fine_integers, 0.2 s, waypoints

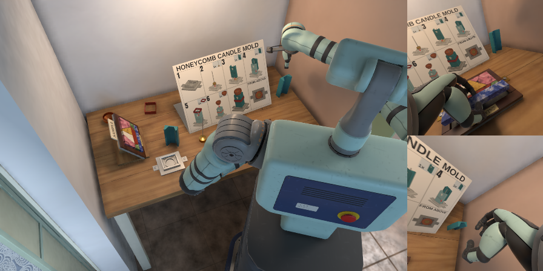R 558 119 276, -6 -13 -99, 100 2 -6, 16, tips 14 20 91, 14 60 92, 5 36 62. L 357 141 36, 26 -34 -90, -83 -56 -3, 7, tips 15 -25 90, 15 -52 91, 5 -38 53. Base. Camera -469 209 1077, 60 14 -79, 23 -97 0
55792,11863,27627,21511,22143,-2112,1568,1415,1983,9081,1380,5977,9204,537,3645,6222,35693,14149,3616,25536,-13750,5976,747,1465,-2494,9028,1540,-5220,9107,536,-3783,5269,0,0,0

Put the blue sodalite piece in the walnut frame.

55776,11813,27630,21512,22147,-2102,1593,1425,1976,9082,1349,5986,9244,538,3646,6232,35649,14075,3599,25525,-13757,5974,0,1542,-3084,8789,1619,-4682,8870,537,-3785,5263,5,-11,-3
